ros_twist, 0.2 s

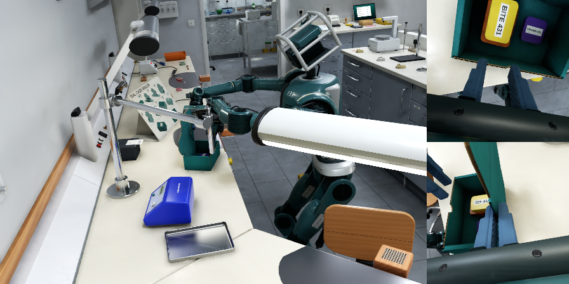R 580 -94 1025, 10 84 -53, 99 -11 1, 5. L 480 31 984, 19 -12 -97, -17 -98 9, 30. Base. Camera 300 1735 1715, 9 -92 -39, -99 -6 -8

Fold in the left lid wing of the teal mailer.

right_twist: {linear: {x: 0.000, y: 0.000, z: 0.000}, angular: {x: 0.00, y: 0.00, z: 0.00}}
right_gripper: {position: 0.000}
left_twist: {linear: {x: 0.077, y: 0.187, z: 0.071}, angular: {x: -0.58, y: 0.03, z: -0.01}}
left_gripper: {position: 0.000}
cmd_vel: {linear: {x: 0.000, y: 0.000}, angular: {z: 0.00}}
